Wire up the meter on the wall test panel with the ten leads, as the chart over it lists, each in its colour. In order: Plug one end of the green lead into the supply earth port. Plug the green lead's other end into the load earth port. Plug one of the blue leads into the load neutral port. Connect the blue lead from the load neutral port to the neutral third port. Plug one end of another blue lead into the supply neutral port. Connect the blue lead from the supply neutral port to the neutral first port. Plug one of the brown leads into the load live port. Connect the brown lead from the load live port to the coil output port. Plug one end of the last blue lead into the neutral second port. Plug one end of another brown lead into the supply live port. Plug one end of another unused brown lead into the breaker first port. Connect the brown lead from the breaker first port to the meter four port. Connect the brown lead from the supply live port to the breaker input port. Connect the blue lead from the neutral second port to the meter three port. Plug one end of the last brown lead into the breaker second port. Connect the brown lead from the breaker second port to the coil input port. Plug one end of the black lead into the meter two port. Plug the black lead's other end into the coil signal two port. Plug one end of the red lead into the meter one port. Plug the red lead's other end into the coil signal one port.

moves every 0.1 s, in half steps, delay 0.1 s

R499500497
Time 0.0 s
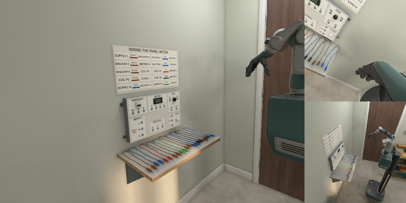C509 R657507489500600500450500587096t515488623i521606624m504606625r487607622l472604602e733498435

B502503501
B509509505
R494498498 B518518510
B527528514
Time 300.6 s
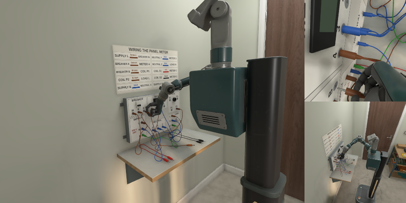C509 R484561504407536489532591526001t516535606i519556608m507545562r490543555l478542550e598499510

R496496502
R496498502
R498500503
R498498506
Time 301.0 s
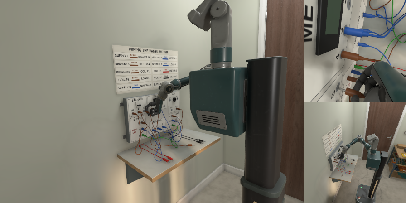C509 R484560505408537489534591525001t516535606i519556608m507545562r490543555l478542550e598498510

R498496506502504501500
R497496505503508502500
R493498507505514503500t503514492i503486491
R489498509506516506500t504517491i504483489l500499501
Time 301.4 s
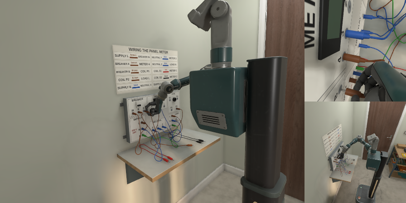C509 R483560507407536494534591525001t515535606i518556608m507545562r490543555l478542550e597498510

R489496509504512505500t504519489i504481487
R490496508502506501500t505521487i505480485
R491494511t505523485i505478483
R488494514t505524484i505477482
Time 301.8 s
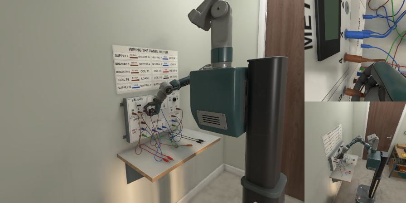C509 R482560508406535501534591524001t516535606i518557609m507545562r490543555l478541551e595499510

R486494515i506477482
R487494513
R485494516e491492499
R482494520
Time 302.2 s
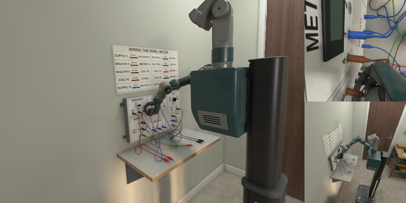C509 R481560509406535501534591524000t515536605i518557609m507545562r490543555l478541551e594499510

R480494523
R479494525
R479496525
R481496521t507522487
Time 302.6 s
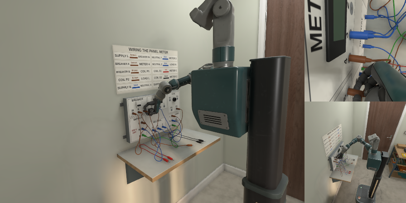C509 R481559510406535501534591524000t513537604i518558609m507545562r490543555l478541551e593498510

R492500509
R501502498
R502504497
hold
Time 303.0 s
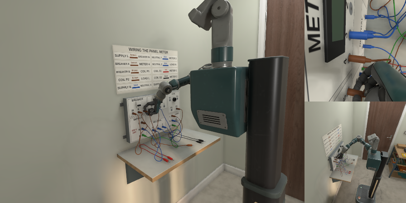C509 R481560510406534502534591524000t514536605i518557609m507545562r490543555l478541551e594498510

hold
Rt507522486m500500501
Rt506516491i504483488m500499503r500499502l501500501
Rt504503497i501497495m500499506r500499504l501499503
Rt503494502i499507499m500499510r500498509l501498507
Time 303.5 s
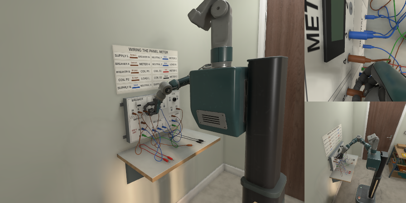C509 R481560509406534501534591524000t514536605i518557609m507545564r490542556l478541551e594498510

Rt503492503i499509499r500498505l500499504
Rt503491503i499509500m500500505r500499504
Rt501496500i499506500m499500503r500500504l500500502
Rt500500499m499500503r500500505
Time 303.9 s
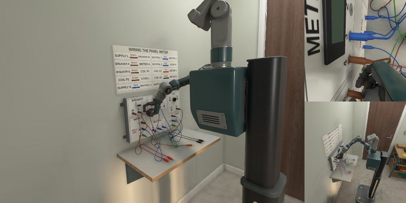C509 R481560510406534502534591524013t518527608i517567607m507544572r490540563l478540556e595498510

Rr500500505
R499500494i500500501m500500503l501500501
R502500494t500502499i500501500m500500502r500500501
R509496494t500506498i501495498m500500499r500500497l501500500
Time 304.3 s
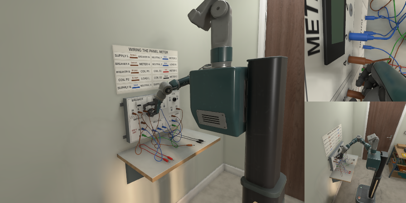C509 R481560510406534501534591524013t518528607i517569608m506543574r490540568l479540559e595498510

R518492495501502498500t501510496i502490496m500500497l500500497
R527490492501506496500t501514494i502486494r500500497
R533490486501512491500m500500497r500500497
R536492474501520484500t499490503i498507504m500500502r500500501l500500502
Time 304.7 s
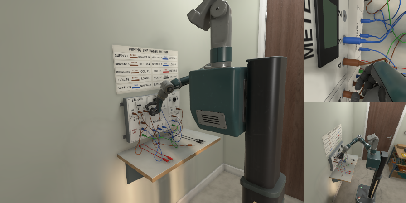C509 R485558509407537504537590523000t518540602i519557603m506543571r490540565l479540556e597497509

R538494465501528477500l500500502e481464492
R541500460497532472500i498508504
R545504458494536470500t500496502m500501501l500500502
R552506460491540470500
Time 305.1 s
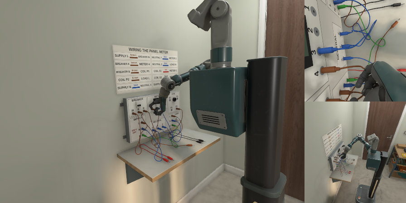C509 R495558503418552523555582513011t517529606i517565608m506543573r490540566l479540558e595491508

R557510464487542472500
R563516470485542476500m500500501
R565522474483542479500e501494498
R570526481484544485500
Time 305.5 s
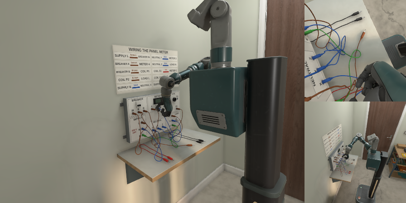C509 R509562497439569540570570486012t518528607i517566608m506544574r490540566l478539560e590487507

R572530485483546489500
R575536487487546491500
R573540491489546491500
R571544494492546490500
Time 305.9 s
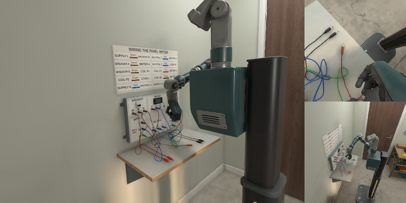C509 R526569495460577549565562455012t518528607i517566608m506543574r490540566l478539560e596489507

R570550496495548489500
R567552496495546485500e521522504
R562554497493544481500e509522504
R552554501492544480500e506532506
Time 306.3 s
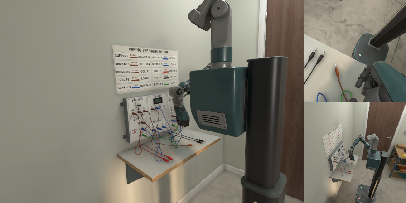C509 R542580495486582555550554433012t518528607i517566608m506543574r490540566l478539560e601494508

R547556502489542476500e509554511
R541556503483540475500
R535558501480538475500
R525556502478536476500
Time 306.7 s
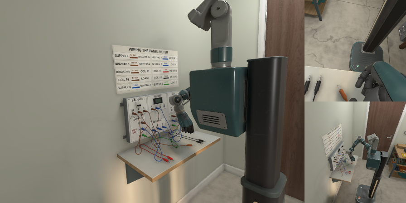C509 R553593496518587546534539414012t518528607i517566608m506543574r490540566l478540560e602504510

R519554500473534475500
R512552503469532477500
R507548507470530480500
R498542513474524485500
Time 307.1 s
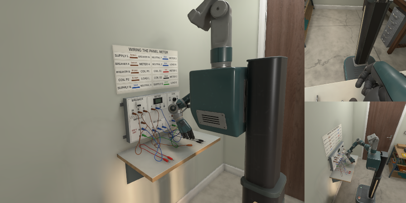C509 R558605496543588520515515402012t518528607i517566608m506543574r490540566l478540560e598513511

R488534518479518488500
R480526523487510494500
R476518525495504497500
R481510521498500499500
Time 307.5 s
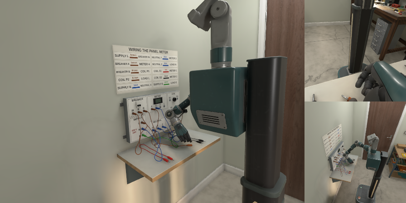C509 R556612500551586503504501400012t518528607i517566608m506543574r490540566l478540560e591522511

R485506516
hold
R497500501
hold
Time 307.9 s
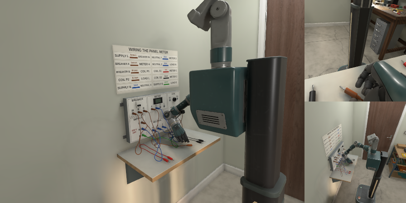C509 R553613503551586502504500400012t518528607i517566608m506543574r490540566l478540560e586525511

hold
R504508491
R505518484
R509524482
R507524486
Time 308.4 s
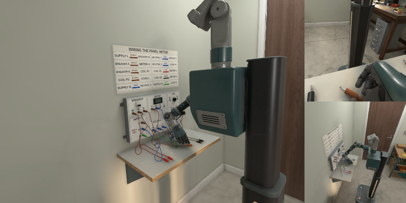C509 R554616502551586503505500400012t518528607i517566608m506543574r490540566l478540560e586526511

R505524489
R502522494
R499518497
R499512497t500503500i500497500
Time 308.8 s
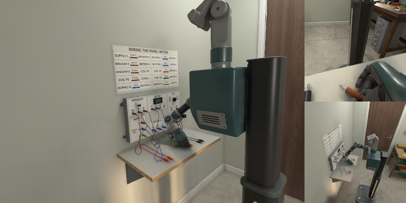C509 R555621500551586503505500400012t518528607i517566608m506543574r490540566l478540560e586529510

R499506497t500505500i501495500
R499506497
Ri500495500
R501506498i500496500
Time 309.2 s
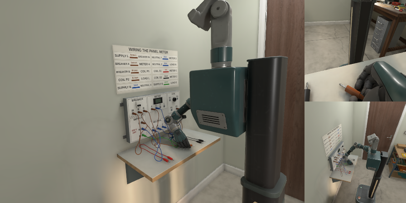C509 R554622500551586503505500400006t519532606i518562607m506543574r490540566l478540560e585530510

Rt498502500i500496501
Rt498503500i500496501
Rt499500500i500500501
R501504498t500504498i501496498m500500498r500500499l500500499
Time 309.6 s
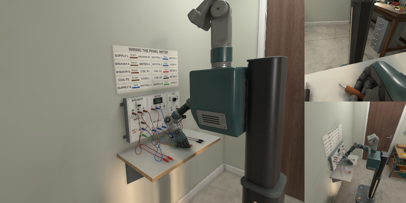C509 R554622500551586503505500400003t519533607i518558608m506543574r490540566l478540560e585530510

Rt500511494i502490494m500500497r500500497l500500497
R501502498t501517490i503485490m500500497l501500497
Rt501516491i503486491m500500497r500500497
Rt502516492i503484491m500500497r500500497l501501498
